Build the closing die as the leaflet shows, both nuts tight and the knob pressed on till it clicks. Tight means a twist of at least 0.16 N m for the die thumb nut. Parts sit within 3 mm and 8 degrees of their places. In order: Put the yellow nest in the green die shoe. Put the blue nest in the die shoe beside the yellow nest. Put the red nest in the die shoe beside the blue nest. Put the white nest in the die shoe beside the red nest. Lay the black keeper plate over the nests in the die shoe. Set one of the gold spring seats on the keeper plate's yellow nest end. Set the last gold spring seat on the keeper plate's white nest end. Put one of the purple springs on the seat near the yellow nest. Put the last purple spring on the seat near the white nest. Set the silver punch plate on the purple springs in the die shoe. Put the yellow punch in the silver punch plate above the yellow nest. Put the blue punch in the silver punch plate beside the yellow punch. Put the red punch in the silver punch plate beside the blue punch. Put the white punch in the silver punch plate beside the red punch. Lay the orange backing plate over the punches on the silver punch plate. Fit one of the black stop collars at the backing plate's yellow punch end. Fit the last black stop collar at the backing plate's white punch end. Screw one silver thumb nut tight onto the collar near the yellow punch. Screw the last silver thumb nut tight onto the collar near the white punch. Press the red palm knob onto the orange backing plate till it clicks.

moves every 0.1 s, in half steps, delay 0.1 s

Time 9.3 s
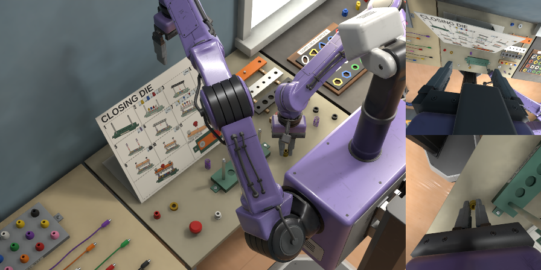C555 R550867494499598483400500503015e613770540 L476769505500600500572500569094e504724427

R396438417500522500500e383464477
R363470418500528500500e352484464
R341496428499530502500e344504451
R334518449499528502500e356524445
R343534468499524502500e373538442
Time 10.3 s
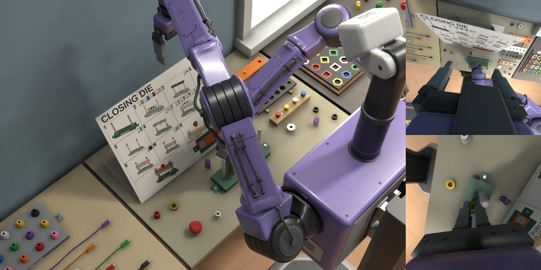C555 R510865478496599483404500527015e575773527 L476769505500600500572500569094e504724427

hold
hold
hold
hold
R500504500
R500508500
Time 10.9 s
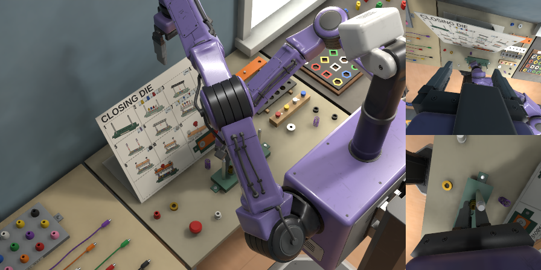C555 R509866479495598483404500528015e576774527 L476769505500600500572500569094e504724427

R500514500
R500516500
R500518500
R500518500
R500514500
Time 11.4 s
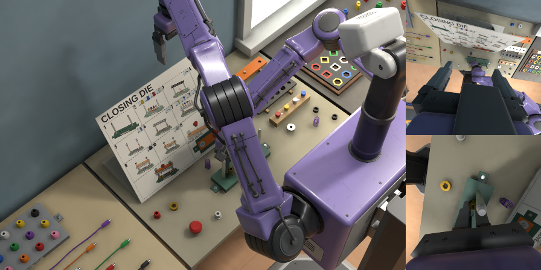C555 R509869479495598483404500528015e575775527 L476769505500600500572500569094e504724427

hold
hold
hold
R500504500500500500510
hold
hold
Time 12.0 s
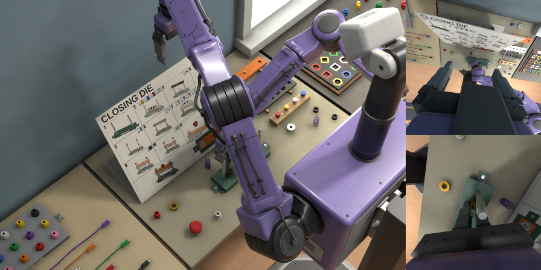C555 R509870479495598483404500528025e575776527 L476769505500600500572500569094e504724427

hold
R501492503502498501500
R502476505502494501500
R509460530504480500500e520480513
R520450570510458498500e538478523
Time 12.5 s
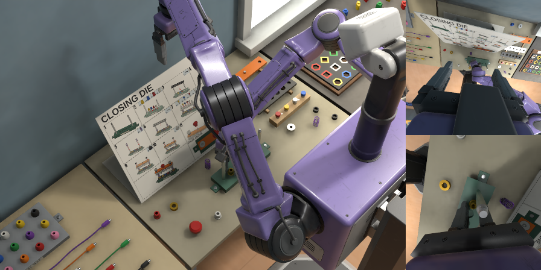C555 R510868479495599484403499525025e575774527 L476769505500600500572500569094e504724427

R531448614514430497500e559482535 Le500500500
R541450645518404499500e576486542
R556452660519382502500e591494546
R574456659516370503500e613496547 Le500496500
R596458649512364503500e635498546
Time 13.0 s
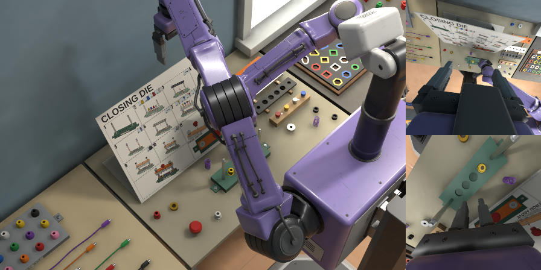C555 R518858504501600493406499467025e590772535 L476769505500600500572500569094e504723426

R617458636509364504500e649502539
R634456622505368502500e666504529
R649456609504372502500e679506515
R653458595504382502500
R649462587503392503500
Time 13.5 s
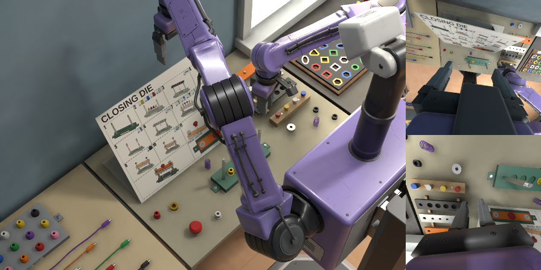C555 R542850527502600499462499407025e621772540 L476769505500600500572500569094e504723427

R628466571503412503500
R600474555501434503500
R567482536502458501500
hold
R516496509501490498500
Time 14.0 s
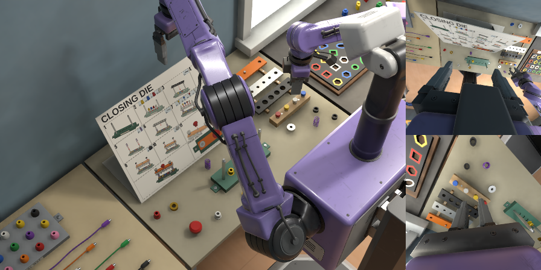C555 R560845538499600500505500400025e643773536 L476769505500600500572500569094e504723427

hold
hold
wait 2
R499500497499502502500
R496502494497508501500
R490504489494520504500
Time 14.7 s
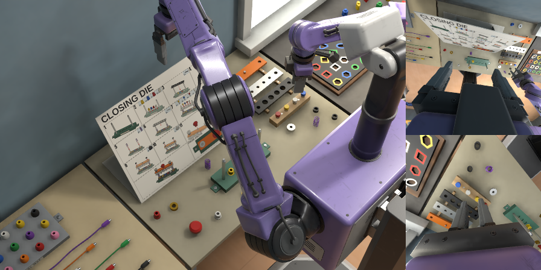C555 R561845538500600500506500400025e643773536 L476769505500600500572500569094e504723427

R480508480489536506500
R470510474483556508500
R460512467476576509500e482488505
R451514463472594509500e475480507
R443512462466610507500e473474508
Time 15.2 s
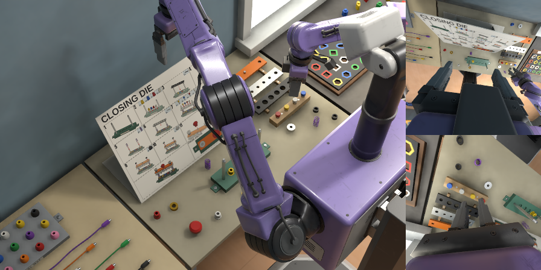C555 R556847534494600492476491403025e640772537 L476769505500600500572500569094e504724427

R436510466461626505500e466470507
R433508473455640502500e467462505
R429506487452650501500e468460503
R429502502451658498500e467454501
R430498520449664497500e468454499
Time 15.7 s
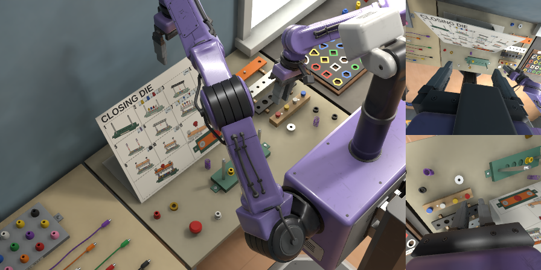C555 R544849528478595477414470459025e633765538 L476769505500600500572500569094e504724427

R433494538447666496500e467450496
R438488556446662498500e472450494
R446484573447656501500e475450491
R455480583449648506500
R463478589455636509500
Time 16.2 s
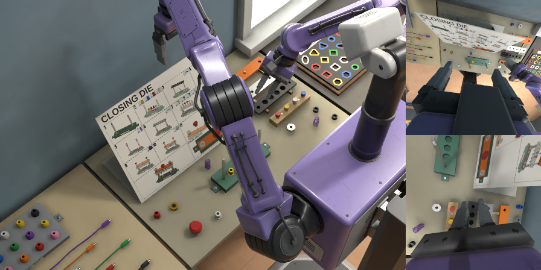C555 R532848537456588481426477563025e628756537 L476769505500600500572500569094e504724427

R471474590458620512500
R480474585464602513500
R488476573470584513500
R491478560480564511500e491476492
R496484540488542508500
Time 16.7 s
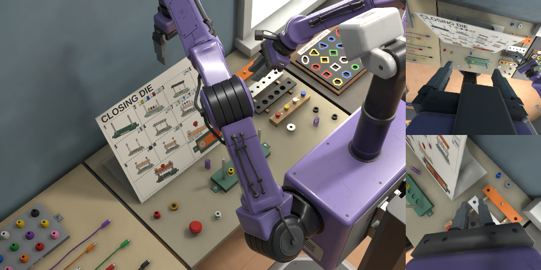C555 R527843552441581497489496599025e625749535 L476769505500600500572500569094e504724427

hold
R499496508497510501500
hold
hold
R500500500
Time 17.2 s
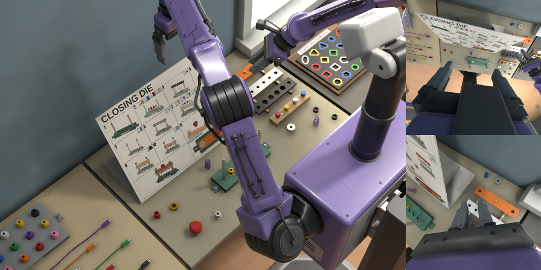C555 R527842556440580502504500600025e625748534 L476769505500600500572500569094e504724427

hold
R499500502
R491506511501502503500
R480512526501504503500e473510506
R455526552501508503500e448528514
R432542575502512501500e424548519
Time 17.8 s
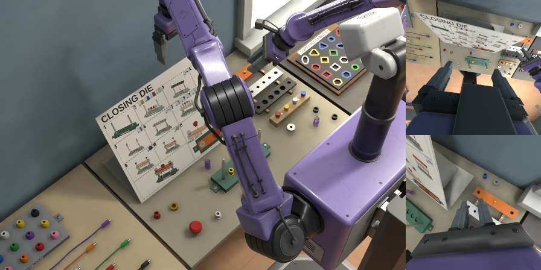C555 R525843559439579503505500600025e622750535 L476769505500600500572500569094e504724427

R406560590504514502500
R387574588504516502500
R377582566503514503500
R378584538501512503500
R399572512501508503500
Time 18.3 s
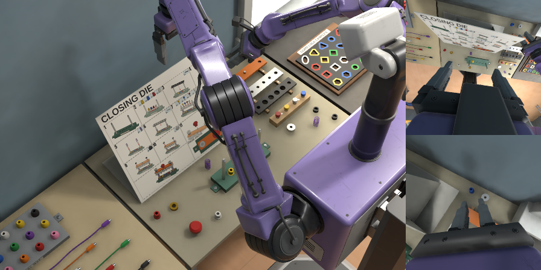C555 R505856574439579509514499599025e601765538 L476769505500600500572500569094e504724427

R425554498
R455532493
hold
hold
hold
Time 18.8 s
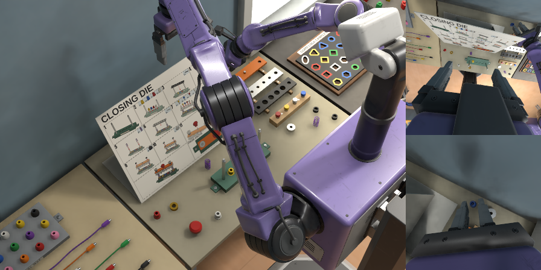C555 R495863573439578511516498599025e591773536 L476769505500600500572500569094e504724427

hold
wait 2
R494512499
R486524498500502500500
R479538497
R478544499
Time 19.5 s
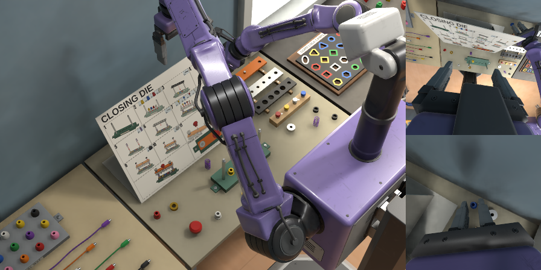C555 R494866573439578511516498599025e589776535 L476769505500600500572500569094e504724427

R480538500
R486528503
hold
R497508501
hold
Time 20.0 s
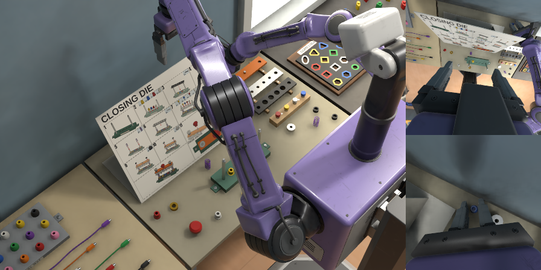C555 R491871573439578512517498599025e586781533 L476769505500600500572500569094e504724427

R500502500500500500475
R500500500
hold
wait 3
R505488498
R512474497
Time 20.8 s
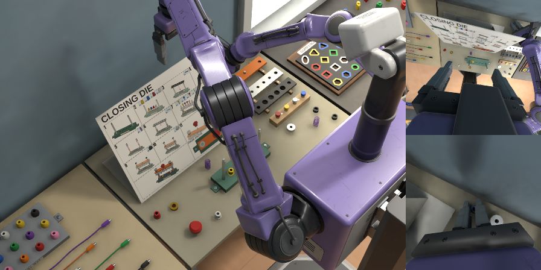C555 R491871573439578511517498599015e586781533 L476769505500600500572500569094e504724427

R522456499
R533442499
R560428502500498500500e565426522
R590418504499494497500e599418524
R618410484499490497500
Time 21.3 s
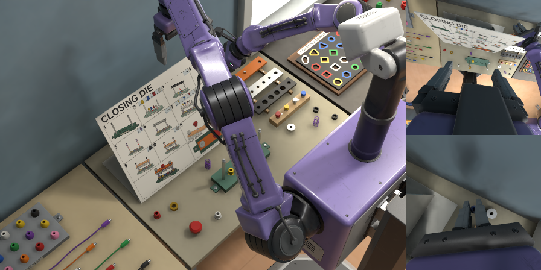C555 R499861574439578512516498599015e594769537 L476769505500600500572500569094e504724427

R633408456497486497500
R633420410496480498500
R624440371496472498500
R601480339496460498500e610454487
R575518323496448498500e585496496
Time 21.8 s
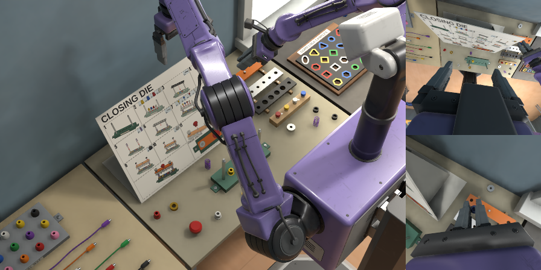C555 R522847559438579503503498600015e619751536 L476769505500600500572500569094e504724427

R550556321496438498500e554542511
R532580328497432501500
R521594343499434502500
R516600365499440502500
R512588403499456502500
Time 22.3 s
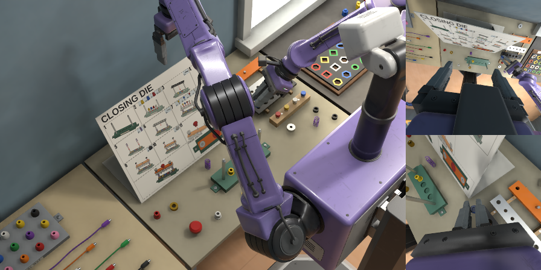C555 R529860528443579478464500593015e624761539 L476769505500600500572500569094e504724427

R509574440
R504554471
R503538488
hold
R501510498500498500521
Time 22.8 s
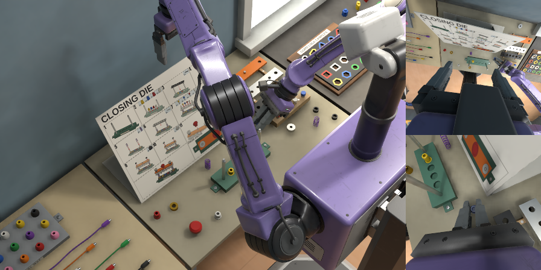C555 R530871520445579471454500589015e621770540 L476769505500600500572500569094e504723427

hold
hold
hold
R500498500
R500484500
R500466500
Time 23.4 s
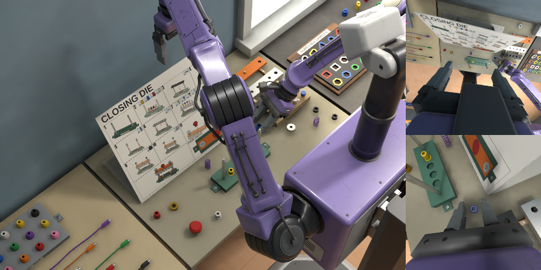C555 R530871520445579471453500588036e621770540 L476769505500600500572500569094e504724427

R498452499e519470495
R501448498e522470494
R501460498e515478496
hold
hold
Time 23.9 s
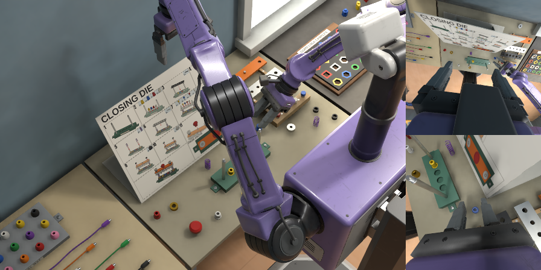C555 R530863520445579471453500588036e624765539 L476769505500600500572500569094e504724427

hold
hold
R500494500504494491500
R501490498511488481500
R503486499522476464500
R505486502533468449500
